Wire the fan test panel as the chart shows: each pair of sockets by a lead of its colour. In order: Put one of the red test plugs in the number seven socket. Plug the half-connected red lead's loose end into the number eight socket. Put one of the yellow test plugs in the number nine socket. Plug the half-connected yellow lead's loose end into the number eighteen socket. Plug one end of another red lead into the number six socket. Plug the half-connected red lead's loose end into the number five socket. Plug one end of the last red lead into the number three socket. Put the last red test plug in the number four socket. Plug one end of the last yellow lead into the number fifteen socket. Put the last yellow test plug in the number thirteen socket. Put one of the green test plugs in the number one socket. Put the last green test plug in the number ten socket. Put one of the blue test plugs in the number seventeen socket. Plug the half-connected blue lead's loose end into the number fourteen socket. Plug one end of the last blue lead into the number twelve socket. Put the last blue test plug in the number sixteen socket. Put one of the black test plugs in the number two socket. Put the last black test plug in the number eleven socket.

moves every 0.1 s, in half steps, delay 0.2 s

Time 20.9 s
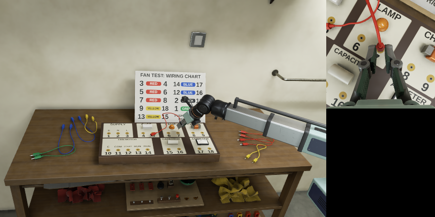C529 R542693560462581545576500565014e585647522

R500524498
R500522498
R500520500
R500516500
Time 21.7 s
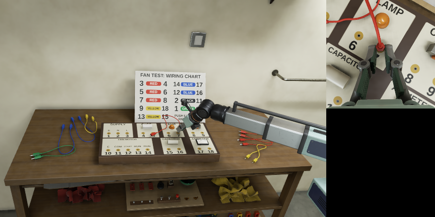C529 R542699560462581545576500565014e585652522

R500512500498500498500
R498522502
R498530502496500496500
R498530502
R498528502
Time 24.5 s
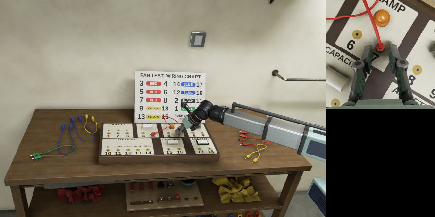C529 R542701560463582543576500565028e585653523

R533414456500502500500
R525402456490514493500
R507406462479528485500
R481432481464544475500
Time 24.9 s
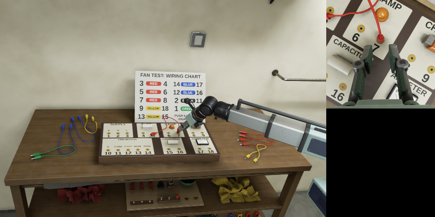C529 R546691555463582543576500565028e588647519

R464460498454556473500
R457482511446562472500
R455492517441566476500
R456496521437566482500
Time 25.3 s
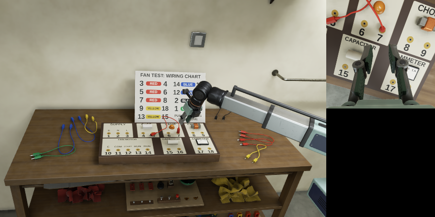C529 R543681552483593533589501545028e578631520

R458498521437566488500
R460500525436566494500
R462502526436566500500
R464504526437566506500
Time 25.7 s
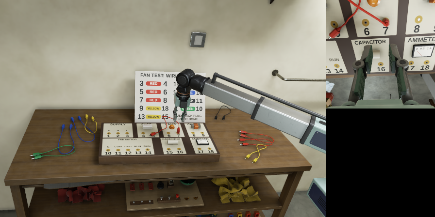C529 R536680555499600501600501508028e560626539

R468506524437566512500
R472510524439564518500
R476512522440564524500
R481516521444564530500
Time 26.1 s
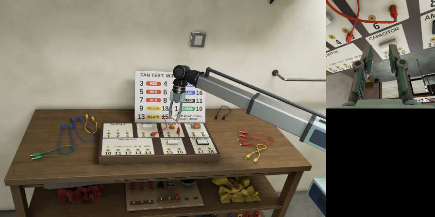C529 R531681558492596472597500475028e556628560

R485520519445564536500
R485528519451562539500
R483532519457556539500
R477532518470540530500
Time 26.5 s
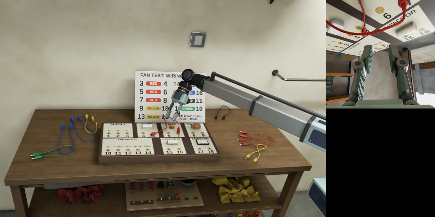C529 R527684562460576449579500438028e567639574

R475528518483522519500
R479518513493510510500
R487512507
hold
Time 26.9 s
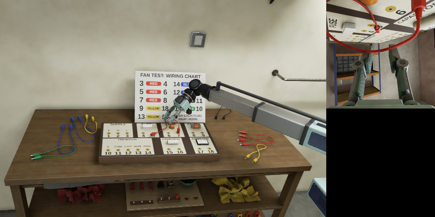C529 R524688565439560448564500423028e577653577

hold
R500500500
hold
R498502498500500500492
R492506493
R481516487500496500500
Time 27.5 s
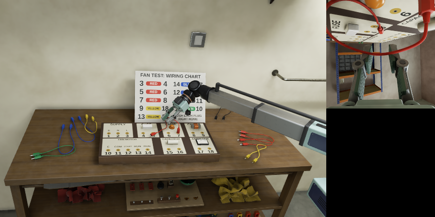C529 R523690566437559449563500422028e577655578

R468528476500492500500
R458540469500490500500
R452548463500490500500
R458546465
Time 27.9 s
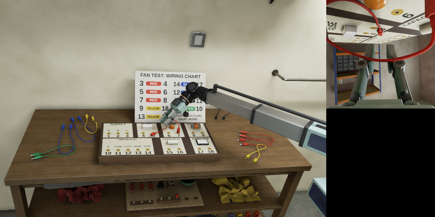C529 R519692563438559448565500424020e574657577

R468536474
R474522476
R468512470
R459504461
